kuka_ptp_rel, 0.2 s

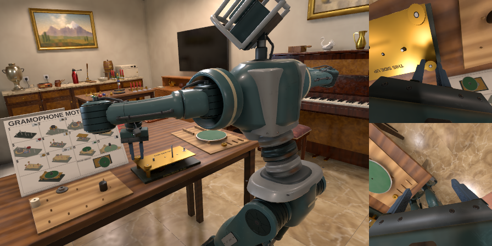R joints 115 99 -102 136 -83 102 -106, 268 -371 975, 0 0 -100, -58 -82 0, 101. L joints 86 66 -96 112 84 -81 -165, 414 303 868, 1 0 -100, 53 85 0, 27. Torso joints 361. Base. Camera -441 705 1272, 76 -59 -28, -63 -78 -6

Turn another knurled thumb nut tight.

L: PTP_REL {A1 1.84, A2 -0.12, A3 -2.24, A4 -0.05, A5 0.29, A6 0.79, A7 9.85}
L: GRIP(41.8)
